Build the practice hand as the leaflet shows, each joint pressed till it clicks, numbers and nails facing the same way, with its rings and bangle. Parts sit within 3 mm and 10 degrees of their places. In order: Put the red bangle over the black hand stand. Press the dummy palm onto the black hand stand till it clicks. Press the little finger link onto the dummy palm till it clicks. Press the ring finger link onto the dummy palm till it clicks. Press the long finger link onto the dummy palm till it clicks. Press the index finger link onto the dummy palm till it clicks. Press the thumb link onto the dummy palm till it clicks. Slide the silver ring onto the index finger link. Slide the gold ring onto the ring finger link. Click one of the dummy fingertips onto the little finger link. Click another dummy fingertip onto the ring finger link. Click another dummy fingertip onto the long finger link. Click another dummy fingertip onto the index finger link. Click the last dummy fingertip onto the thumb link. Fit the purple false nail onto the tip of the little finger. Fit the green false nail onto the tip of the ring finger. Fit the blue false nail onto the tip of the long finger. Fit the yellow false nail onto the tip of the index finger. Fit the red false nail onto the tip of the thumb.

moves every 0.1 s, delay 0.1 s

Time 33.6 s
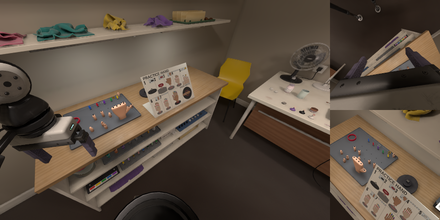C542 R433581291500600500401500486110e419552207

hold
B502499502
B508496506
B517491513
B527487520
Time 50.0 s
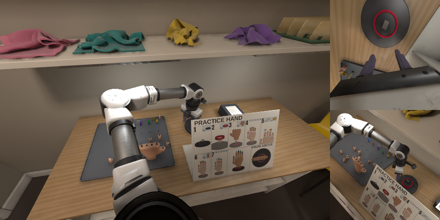C542 R534638371500600500574500433048e457564327

R475490480499464500500
R475490480499464500500
R475490480499463500500
R475490479499463501500
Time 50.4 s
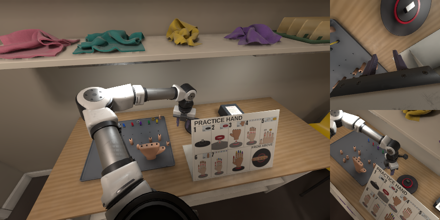C542 R523634363500600500598500480044e446558319

R475490479500464501500
R475490480500464500500e478491476
R475490480499463500500e474503476
R475491480499463500500e476501475
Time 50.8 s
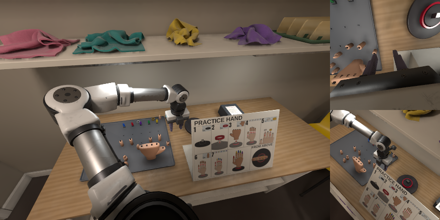C542 R513630354500600500594500533044e437551309

R475491480500464500500e476504474
R475490480500464501500e477503473
R476490480499464500500
R475490480499464500500e483494470
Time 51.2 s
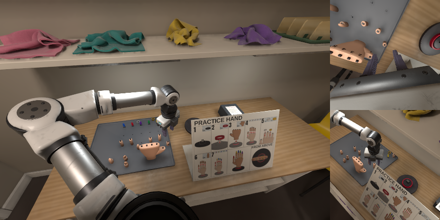C542 R501625345500600501559500581044e424552295

R475491480499463500500e481503470
R475492480499463500500e484501469
R476495480500466500500e487495467
R476499479500472501500
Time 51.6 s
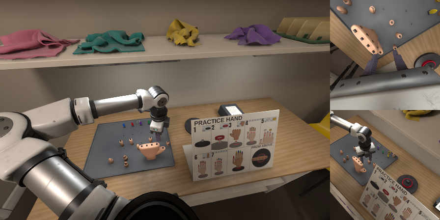C542 R490621336500600500509500600044e417551280

R477504480499481500500
R479509484499491500500
R484510488
R492506493
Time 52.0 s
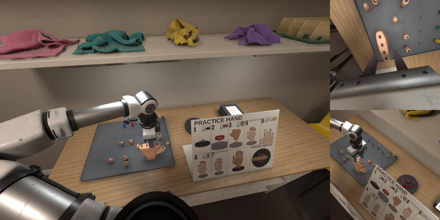C542 R482623329500600500486500599044e414551271

R498502498500500500500
hold
hold
hold
hold
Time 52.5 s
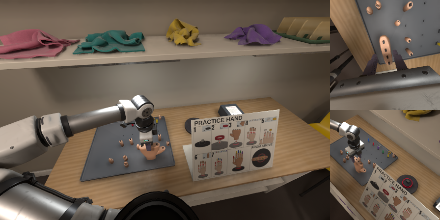C542 R480625328500600500486500599044e413551268

hold
R501506502
R502513504
R501517504
R500518502
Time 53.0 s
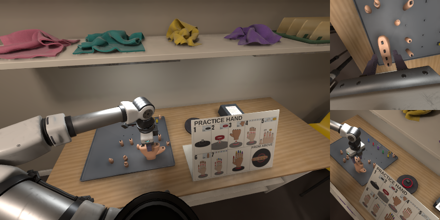C542 R480628329500600500486500599044e413552270

R500517500
R501515499
R500509500
R500503500
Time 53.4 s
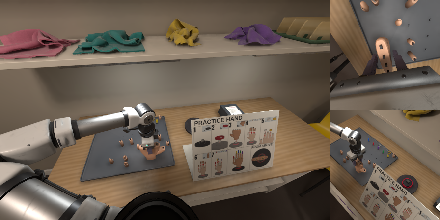C542 R480635329500600500486500599044e413555272

hold
R500500500500500500460
R500500500500500500460
R500500500500500500460
hold
R500500500500500500460
